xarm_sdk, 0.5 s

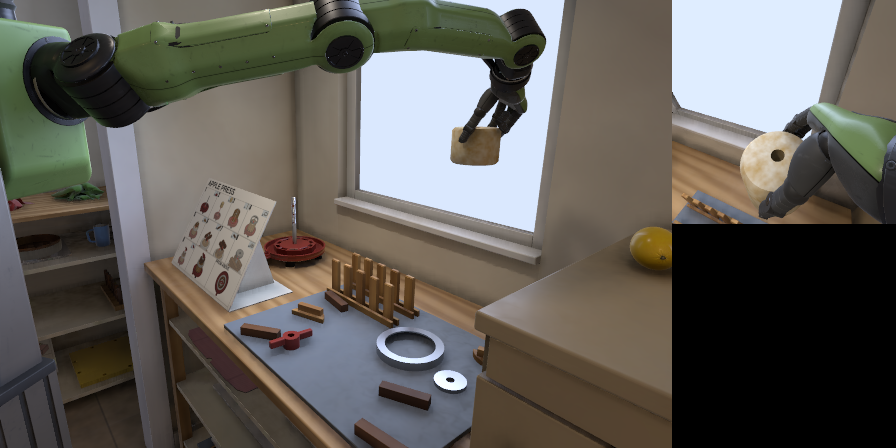R 464 -695 448, 26 43 -86, 85 -53 0, 86, tips 15 -5 124, 24 97 125, 6 95 125, -10 44 56. Camera -473 -677 529, 92 28 -28, 29 -96 0
arm.set_servo_cartesian([463.7, -695.0, 448.0, -179.7, -30.5, 58.2])
arm.set_gripper_position(764)
arm.move_thumb(15.1, -5.4, 124.0)
arm.move_index(24.0, 96.7, 125.4)
arm.move_middle(5.9, 94.9, 125.3)
arm.move_ring(-9.9, 43.5, 55.9)

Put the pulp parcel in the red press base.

arm.set_servo_cartesian([642.7, -534.3, 448.6, -179.7, -30.5, 74.6])
arm.set_gripper_position(632)
arm.move_thumb(18.1, 25.6, 124.9)
arm.move_index(23.2, 79.2, 126.5)
arm.move_middle(6.0, 80.5, 124.8)
arm.move_ring(-9.9, 43.6, 55.9)
